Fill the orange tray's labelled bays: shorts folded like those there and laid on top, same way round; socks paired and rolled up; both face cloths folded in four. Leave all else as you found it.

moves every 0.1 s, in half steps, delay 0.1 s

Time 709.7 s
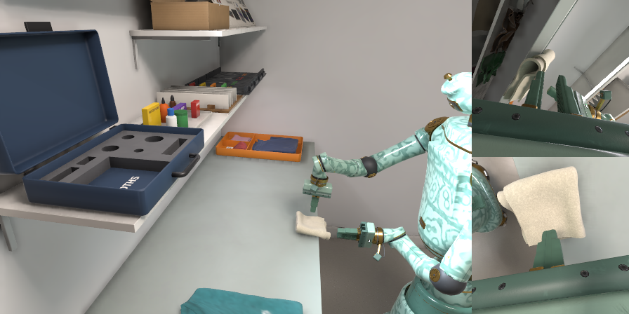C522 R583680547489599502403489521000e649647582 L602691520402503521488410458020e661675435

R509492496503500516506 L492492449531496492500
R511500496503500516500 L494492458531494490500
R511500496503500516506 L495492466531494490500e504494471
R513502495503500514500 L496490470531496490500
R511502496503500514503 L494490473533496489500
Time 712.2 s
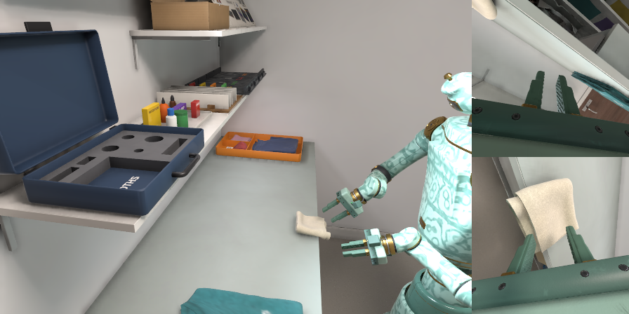C522 R597685540426565516436424514048e673662594 L594680481407532520494539408020e672666403

R509510496503500516500 L493490487527490484500
R511512494503500516505 L495490487527490484500
R511512496503500516500 L495490487527490484500
R511510496503500516504 L495490487527490484500
R509510496503500516500 L493488487527490484500
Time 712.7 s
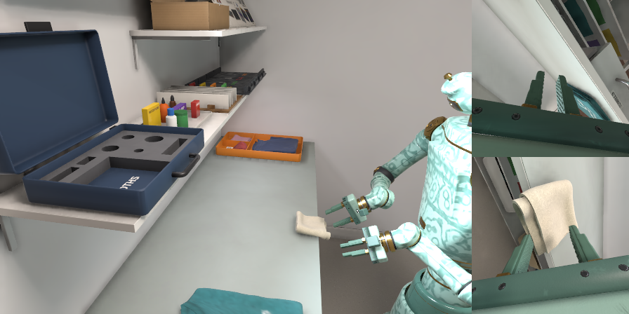C522 R599688539418554518447416511057e676664595 L592678478411540521508559420020e674665402

R509514496503500516505 L493488487527490484500
R508518498503500516500 L493490487527490482500
R506518499503500516504 L493490487525490483500
R506518499503500516500 L491488487525490485500
R505520497501500516504 L489488488525490483500
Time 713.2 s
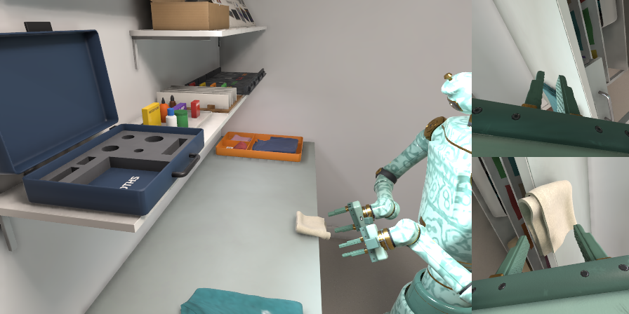C522 R602692538410540519461408508070e679666594 L590675474416549524527576441020e674665401

R504520499503500516500 L485488487525488481500
R502520500503500514500 L483486485522488479500
R494520501502500512500 L481484488522488479500
R486518503502500508504 L481484488522486477500
R480518504501500506500 L479484488522486477500
